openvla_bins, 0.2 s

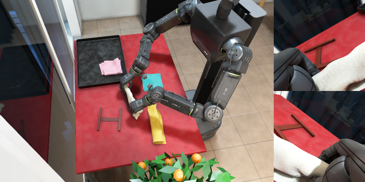R -69 -5 1378, -7 76 64, -93 18 -31, 10, tips 12 24 104, 20 46 105, 6 46 105, -9 36 48, -18 35 43. L -20 103 1298, -21 45 87, 93 -18 32, 17, tips 13 -4 106, 18 -35 103, 4 -34 103, -9 -36 47, -18 -35 43. Base. Camera 1161, 1 -59 -81

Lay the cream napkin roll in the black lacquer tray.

127 120 118 125 118 135 2 128 131 127 128 127 128 127 127 128 128 128 128 128 128 128 126 121 118 123 118 135 9 128 128 128 128 128 128 128 128 128 128 128 128 128 128 128 128 128 128
